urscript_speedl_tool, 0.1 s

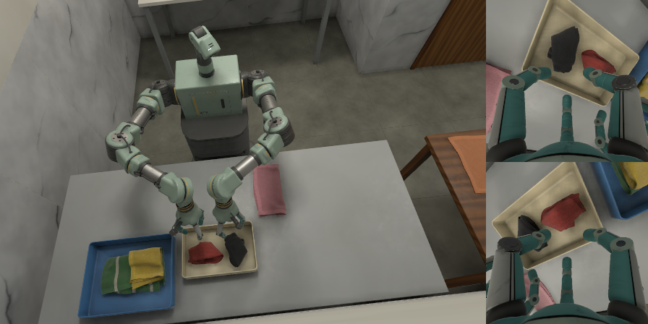R -243 1068 287, 4 95 -31, -57 28 77, 58, tips 0 -37 147, 32 19 146, -32 19 147. L -114 1071 297, 1 95 -31, -42 -28 -86, 57, tips 0 37 147, 31 -18 147, -32 -18 147. Base. Camera 2029, -5 88 48, 100 5 0

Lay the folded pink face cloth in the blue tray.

speedl(in_tool([0.002, 0.003, -0.002, 0.00, 0.00, 0.00]), a=5) # right
rq_move(151) # right
set_thumb([0.000, 0.000, 0.000]) # right
set_index([0.000, 0.000, 0.000]) # right
set_middle([0.000, 0.000, 0.000]) # right
speedl(in_tool([-0.004, 0.000, -0.002, 0.00, 0.00, 0.00]), a=5) # left
rq_move(152) # left
set_thumb([0.000, 0.000, 0.000]) # left
set_index([0.000, 0.000, 0.000]) # left
set_middle([0.000, 0.000, 0.000]) # left
set_base([0.000, 0.090, 0.00])
